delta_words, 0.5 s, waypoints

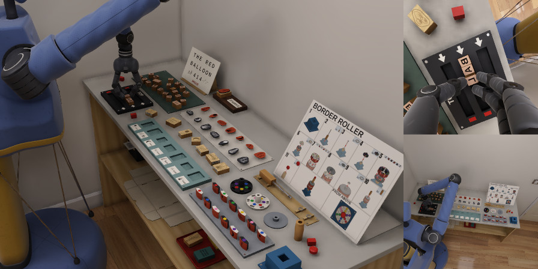R -337 1023 2044, -3 100 -5, -100 -3 -5, 13, tips 0 -19 176, 15 20 178, -15 14 176. Base. Camera 1065, 0 52 85, 100 0 0

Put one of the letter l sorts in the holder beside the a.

R right 1 down 4 near 3 tipaway 0 open 2t500498500i500502500m500501499
